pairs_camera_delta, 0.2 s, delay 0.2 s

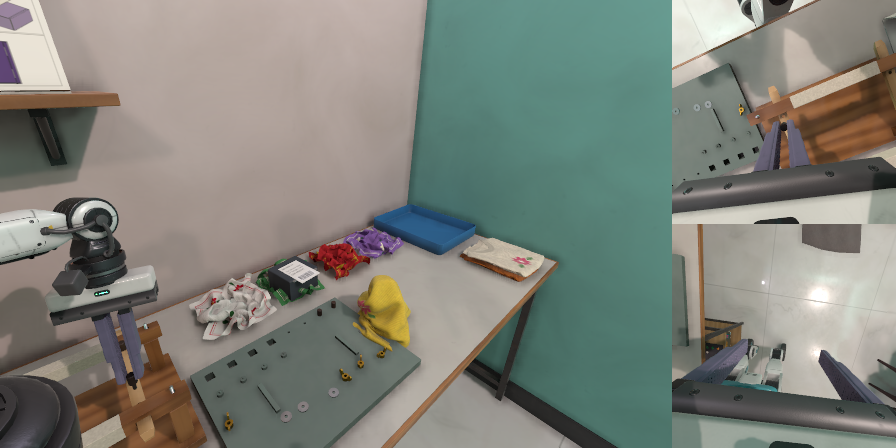R 356 170 106, 0 91 41, 66 31 -69, 128. L -339 242 512, 8 97 25, -90 18 -40, 12. Base. Head 49 24. Camera 614, 0 -91 -41

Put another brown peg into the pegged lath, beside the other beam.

R: position x=+0 y=+0 z=+0 | L: position x=+4 y=+9 z=-3 grip=-12
